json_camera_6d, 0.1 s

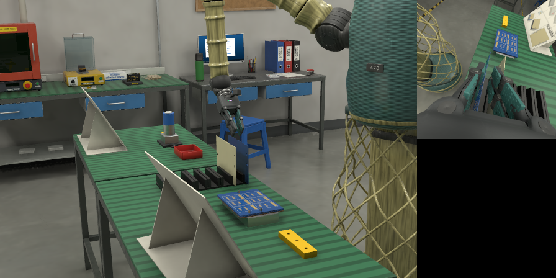R 110 -39 2013, 27 82 -50, -94 11 -33, 17. Base. Camera 1468, -2 -97 -25
{"arm": {"position": [0.110, -0.039, 2.013], "rotation": [0.215, -0.561, -0.799, -0.939, 0.107, -0.328], "gripper": 0.017}, "base": [0.000, 0.000, 0.000]}

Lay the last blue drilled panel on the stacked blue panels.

{"arm": {"position": [0.110, -0.037, 2.013], "rotation": [0.215, -0.561, -0.799, -0.939, 0.107, -0.328], "gripper": 0.017}, "base": [0.000, 0.000, 0.000]}
